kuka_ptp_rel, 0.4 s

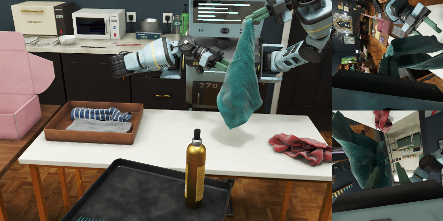R joints 133 39 -69 125 73 -43 37, 476 27 1085, 42 86 -30, -90 44 -1, 41. L joints 152 21 -57 53 130 -89 58, 549 59 1286, 1 -88 -47, 0 47 -88, 3. Torso joints 263. Base. Camera 1700 -99 1477, -90 -10 -43, -11 99 1

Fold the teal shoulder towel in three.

R: PTP_REL {A1 -0.11, A2 -0.49, A3 -0.14, A4 -0.42, A5 -0.32, A6 0.01, A7 -0.01}
R: GRIP(35.5)
L: GRIP(3.5)
